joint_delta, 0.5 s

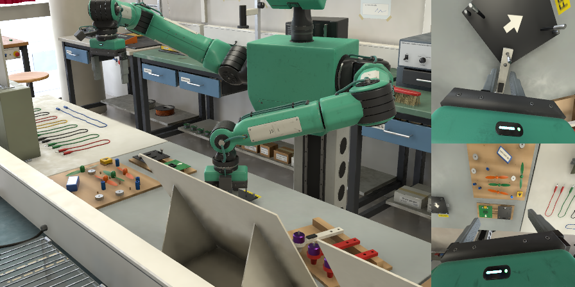R joints 144 59 -126 96 -64 100 -149, 536 -415 326, 0 0 -100, 0 -100 0, 110. L joints 96 23 -106 90 96 -76 96, 617 69 27, 0 0 -100, -51 86 0, 30. Torso joints 594. Base. Camera 1688 825 680, -76 -56 -33, -58 81 -4

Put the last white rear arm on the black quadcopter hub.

R500500500501500500500500 L525523521516518470463500
